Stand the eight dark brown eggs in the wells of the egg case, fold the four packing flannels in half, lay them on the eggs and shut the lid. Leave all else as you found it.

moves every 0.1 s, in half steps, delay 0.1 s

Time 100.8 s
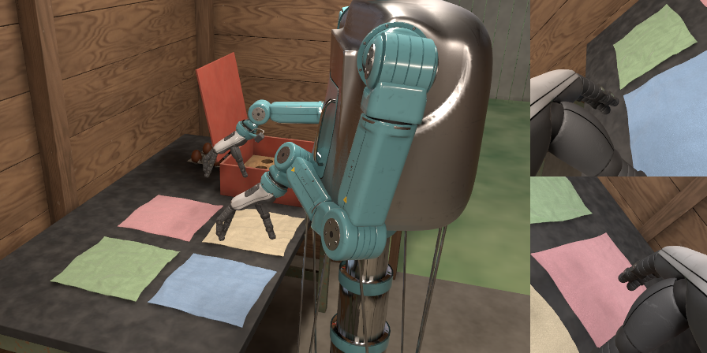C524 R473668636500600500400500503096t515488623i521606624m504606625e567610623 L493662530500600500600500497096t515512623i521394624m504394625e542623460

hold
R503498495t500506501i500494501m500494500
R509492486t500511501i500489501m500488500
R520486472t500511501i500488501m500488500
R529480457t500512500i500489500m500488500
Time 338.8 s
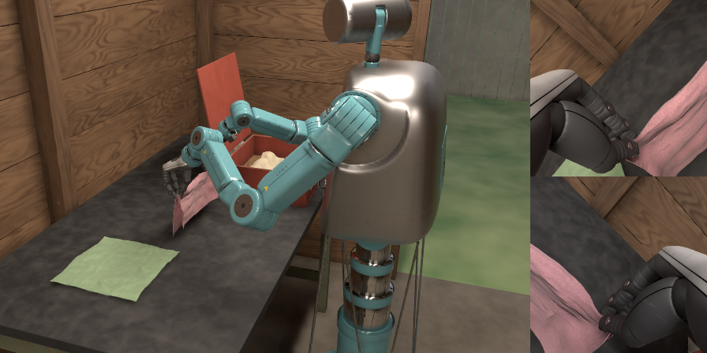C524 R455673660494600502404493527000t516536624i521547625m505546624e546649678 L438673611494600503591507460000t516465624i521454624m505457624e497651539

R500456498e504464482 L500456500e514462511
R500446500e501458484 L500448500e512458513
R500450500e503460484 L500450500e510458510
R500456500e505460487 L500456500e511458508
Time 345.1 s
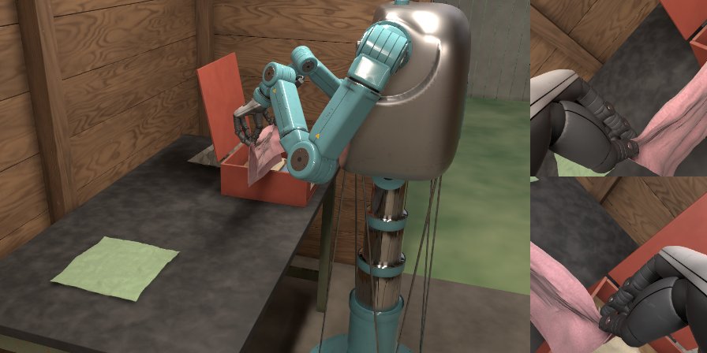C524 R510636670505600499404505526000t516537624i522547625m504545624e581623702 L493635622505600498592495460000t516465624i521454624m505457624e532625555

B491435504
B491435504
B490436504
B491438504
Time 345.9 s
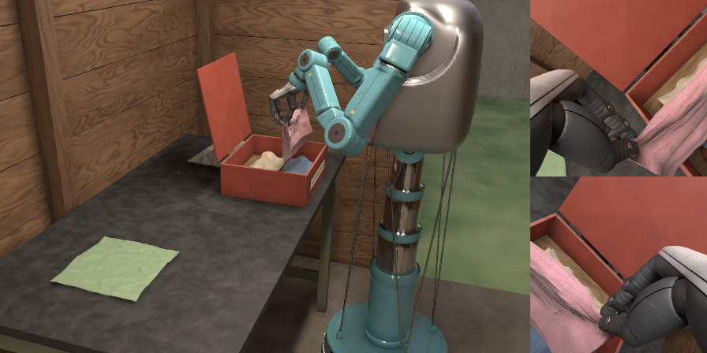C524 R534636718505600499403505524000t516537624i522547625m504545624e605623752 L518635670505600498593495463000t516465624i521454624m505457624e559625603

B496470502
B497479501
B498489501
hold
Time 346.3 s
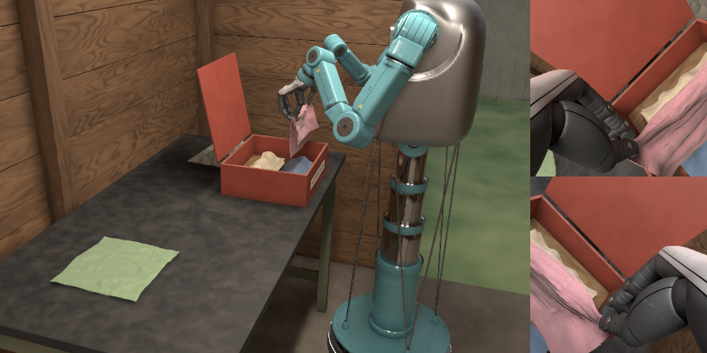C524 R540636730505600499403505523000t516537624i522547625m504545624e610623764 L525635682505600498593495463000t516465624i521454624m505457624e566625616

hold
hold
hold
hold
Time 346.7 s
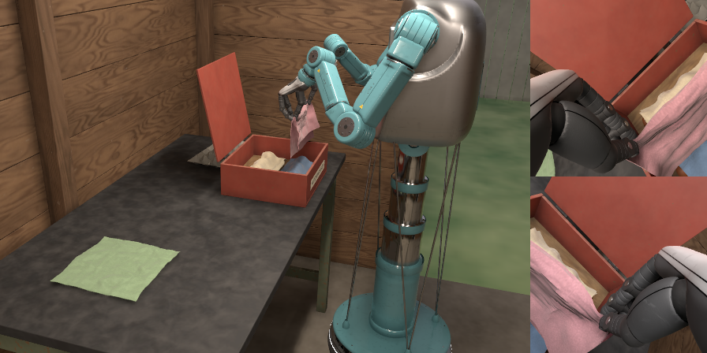C524 R540636730505600499403505523000t516537624i522547625m504545624e611623765 L525635681505600498593495463000t516465624i521454624m505457624e566625616

hold
hold
hold
hold
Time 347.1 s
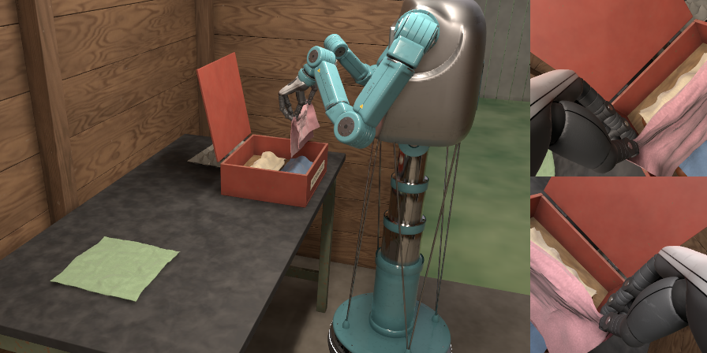C524 R540636730505600499403505523000t516537624i522547625m504545624e611623765 L525635682505600498593495463000t516465624i521454624m505457624e566625616

hold
hold
hold
hold
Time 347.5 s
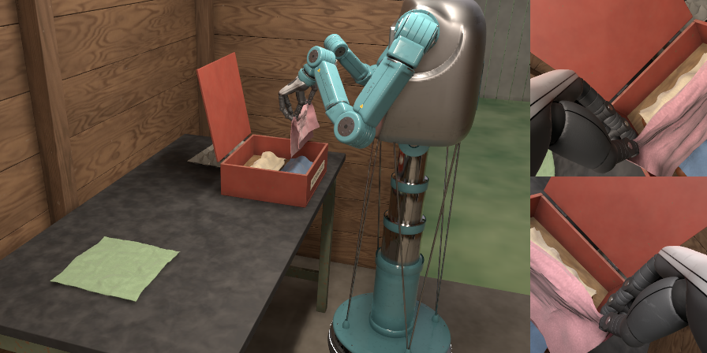C524 R540636730505600499403505523000t516537624i522547625m504545624e611623765 L525635682505600498593495463000t516465624i521454624m505457624e566625616

hold
hold
R502508498 L502508498
R505518497 L505518497
R509532496 L507534495
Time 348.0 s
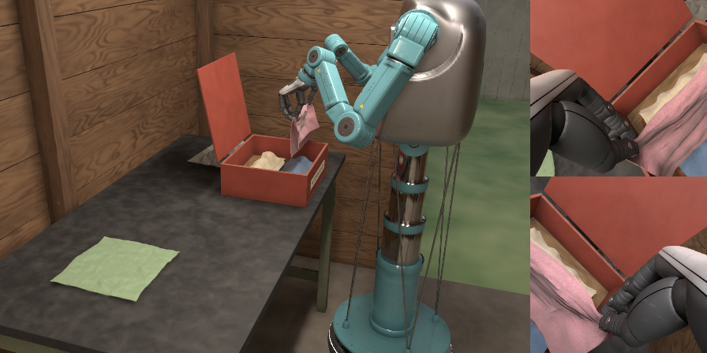C524 R540636730505600499403505523000t516537624i522547625m504545624e611623765 L525636682505600498593495463000t516465624i521454624m505457624e567625616

R512544492 L509546494
R514550491 L512552492
R514552493500502500500 L512554492
R511550494 L509552494
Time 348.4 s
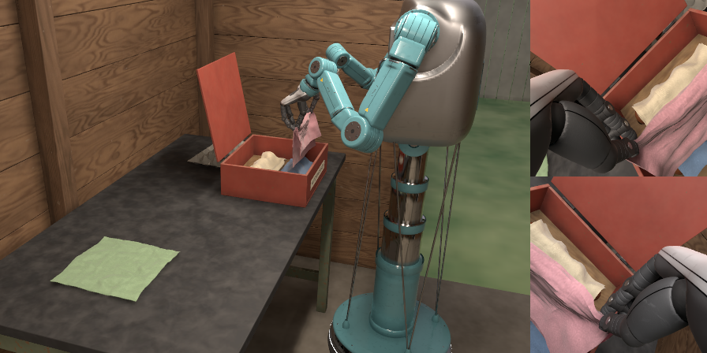C524 R542645729505600499403505523000t516537624i522547625m504545624e617626764 L527645680505600498593495463000t516465624i521454624m505457624e572628611

R509548496 L507550495
R507544497498500500500 L505546497
R504542499 L504542499
R502540500 L502538500
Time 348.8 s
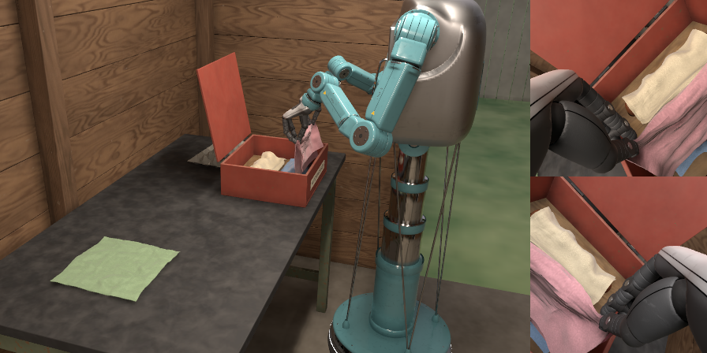C524 R545655728505600499403505524000t516537624i522547625m504545624e623628764 L529656679505600498593495463000t516465624i521454624m505457624e577629608

R502538500 L502536500
R500532500 L500534498500500498500
R500530500500500500500 L500530498
R500528500500500498500 L500528500
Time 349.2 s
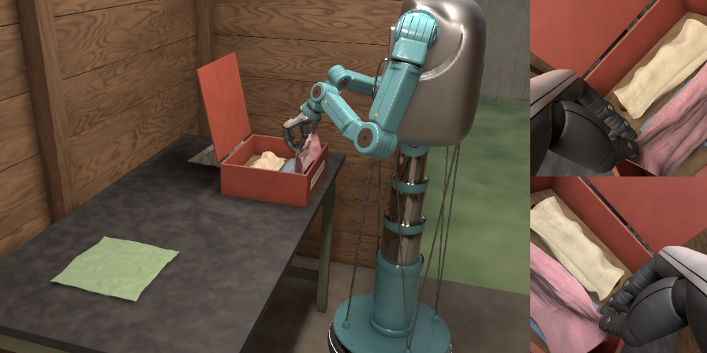C524 R545663728505600499403506524000t516537624i522547625m504545624e626628763 L529664679505600498593494463000t516465624i521454624m505457624e580630606

R498526500 L498526502498500498500
R491522502498500498500 L491522502
R485518505497500495500 L485518505499500496500
R476514507497500493500 L478514508499500494500
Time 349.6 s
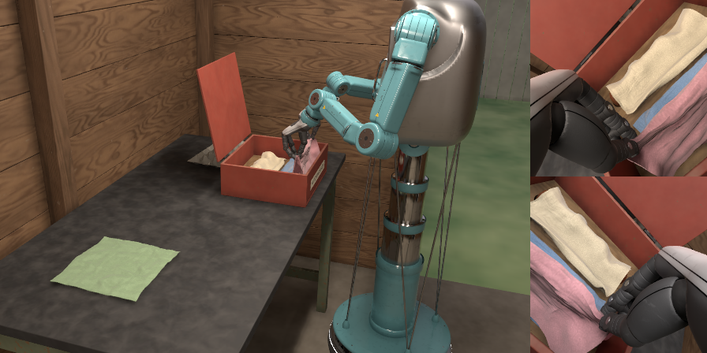C524 R544669728507600498403507524000t516537624i522547625m504545624e626629763 L528669679507600497593493463000t516465624i521454624m505457624e581630607

R474514509499500494500 L472514508497500493500
R472514508499500494500 L472514508497500493500
R474516509499500494500 L474516509497500493500
R474516509497500493500e471492500 L474518509497500495500
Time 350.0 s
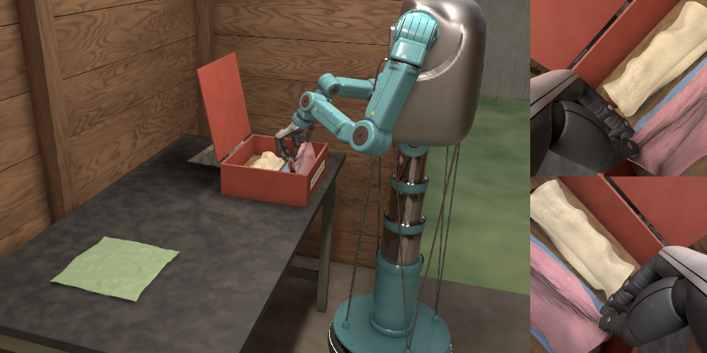C524 R539672730512599497404512523000t516537624i522547625m504545624e621628761 L523673681512599496592487463000t516465624i521454624m505457624e577629611

R476520509497500493500e471492500 L476520509497500495500
R476522507499500494500 L478520508499500494500
R478522506499500496500 L478522508499500494500
R480522506499500496500 L478524506497500495500
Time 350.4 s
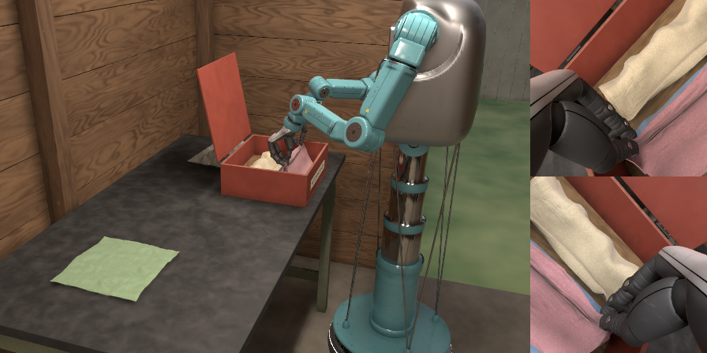C524 R534676731517598496404518523000t516538623i522547625m504545624e615627761 L518677683516598494591483464000t516465624i521454624m505457624e572628615

R480524508499500494500 L480524506497500495500
R482526507499500496500 L482524507499500496500
R485524505499500496500 L483524505499500496500
R487522505 L487524503
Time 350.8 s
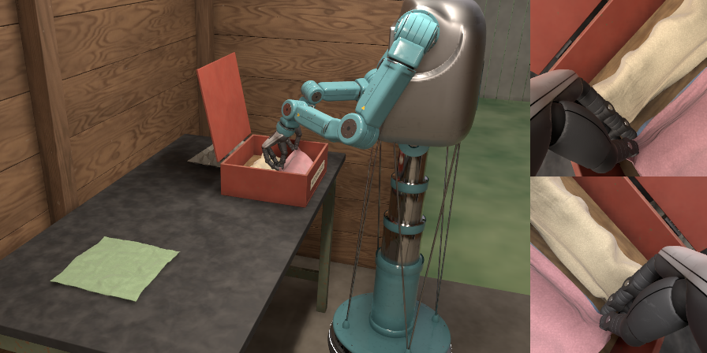C524 R530682733521598495405522523000t516538623i522548625m504545624e610625759 L514682684520598492591478464000t516465624i521453624m505457624e569627620

R487522503 L487522503
R489522504500500500500 L489520504500500500500
R491520504500500498500 L491520504498500498500
R493514503 L493516503
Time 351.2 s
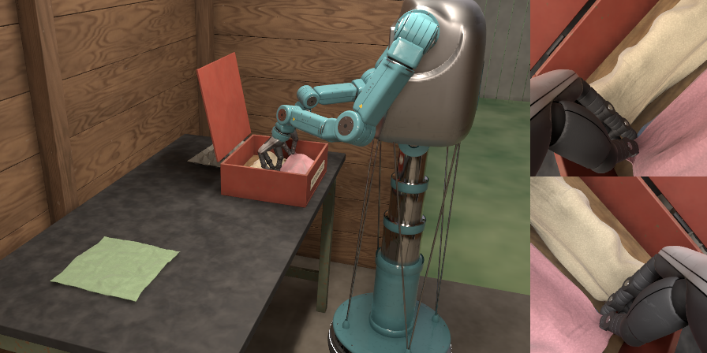C524 R527686733523597495405523523000t516538623i522548625m504545624e607625757 L511687685522597492590477464000t516465624i521453624m505457624e568626623

R494508501 L494508501
hold
R500502500 L500502500
hold
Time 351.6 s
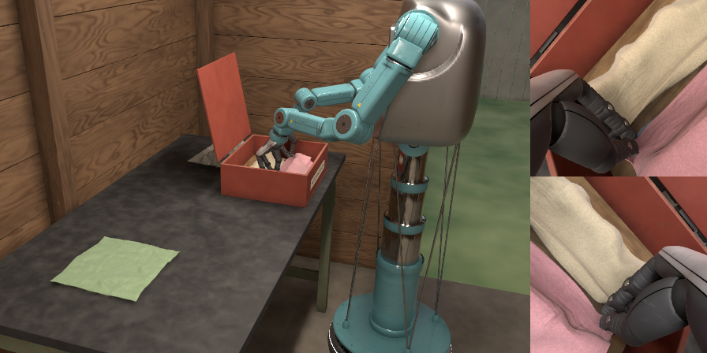C524 R526688734523597495406524523000t516538623i522548625m504545624e606624756 L510689685523597491590476464000t516465624i521453624m505457624e567626624

hold
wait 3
R500500498 L498498498
hold
hold
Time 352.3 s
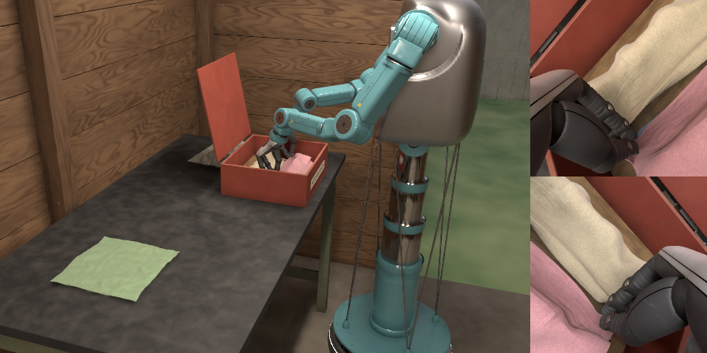C524 R526689734523597495406524523000t516538623i522548625m504545624e606624756 L510689685523597491590476464000t516465624i521453624m505457624e567626624

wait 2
R498500502 L500502500
R496500501 L498502502
R493502503498500500500 L493504503
R493506505 L491506502
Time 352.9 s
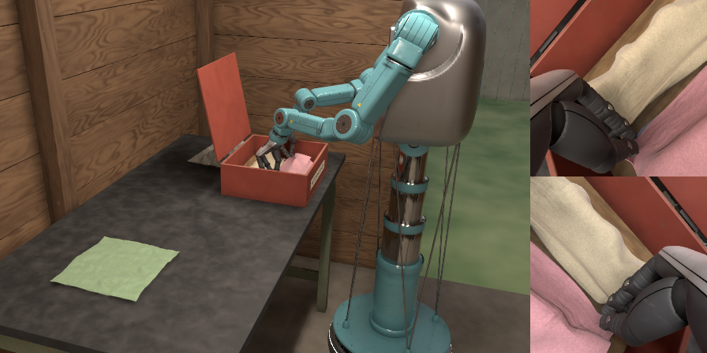C524 R526689734523597495406524523000t516538623i522548625m504545624e606624755 L510689685522597491590476464000t516465624i521453624m505457624e567626625

R491506504 L493506505
R491506504 L493506505
R493504503 L493504503
R496502501500500498500 L496502501
